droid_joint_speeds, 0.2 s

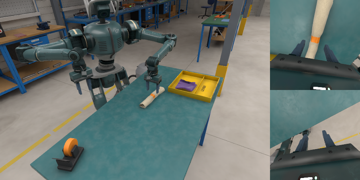R joints 106 71 -101 120 -84 91 -141, 381 -302 203, 1 -1 -100, 18 -98 1, 50. L joints 80 36 -96 102 -100 81 -1, 441 130 70, 0 0 -100, -93 -37 0, 65. Torso joints 420. Base. Camera 1223 -474 693, -73 43 -53, 54 84 -5

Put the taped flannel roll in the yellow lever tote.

[0.00, 0.00, 0.00, 0.00, 0.00, 0.00, 0.00, 0.55, -0.23, -0.14, -0.12, -0.18, -0.27, -0.22, 0.03, 0.46, 0.000, 0.000, 0.000, 0.00]
